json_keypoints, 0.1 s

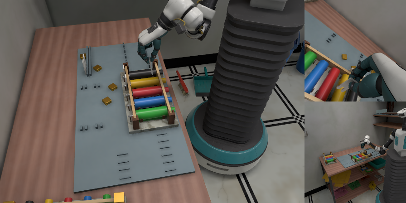R 454 -385 1022, 0 -1 -100, 48 -88 1, 0, tips 15 40 125, 23 55 125, 7 54 126, -10 41 57, -21 41 52. Base. Camera 1183 -110 1621, -64 -23 -73, -34 94 -1
{"arm": {"points": [453.8, -384.0, 1142.3, 449.1, -376.1, 1022.2, 458.8, -393.6, 1022.4], "thumb": [14.9, 40.2, 124.6], "index": [23.0, 55.4, 125.4], "middle": [6.8, 54.3, 125.7], "ring": [-9.7, 40.9, 57.2], "little": [-21.4, 40.5, 52.2]}, "base": [0.0, 0.0, 0.000]}

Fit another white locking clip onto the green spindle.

{"arm": {"points": [507.3, -388.6, 1129.3, 503.8, -382.6, 1009.1, 513.6, -400.0, 1009.6], "thumb": [16.8, 59.5, 117.4], "index": [21.8, 47.2, 122.1], "middle": [5.6, 44.3, 121.4], "ring": [-10.6, 41.6, 56.6], "little": [-21.4, 41.1, 50.8]}}
